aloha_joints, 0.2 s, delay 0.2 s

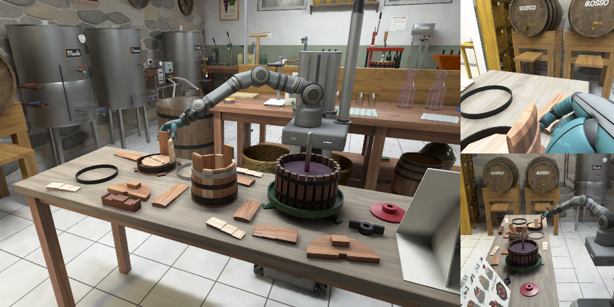R joints 67 66 19 57 30 4 8, 493 -552 108, 72 1 -69, 2 -100 1, 31, tips 13 9 105, 13 68 105, 5 38 52. Torso joints 538. Base. Camera 1511 209 514, -86 -37 -36, -40 92 0
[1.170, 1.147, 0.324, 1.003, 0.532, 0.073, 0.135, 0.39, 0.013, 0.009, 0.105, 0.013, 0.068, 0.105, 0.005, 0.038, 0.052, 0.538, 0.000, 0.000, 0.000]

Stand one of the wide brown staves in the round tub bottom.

[1.186, 1.188, 0.362, 0.989, 0.517, 0.050, 0.109, 0.20, 0.013, 0.026, 0.103, 0.014, 0.052, 0.103, 0.005, 0.038, 0.052, 0.538, 0.000, 0.000, 0.000]
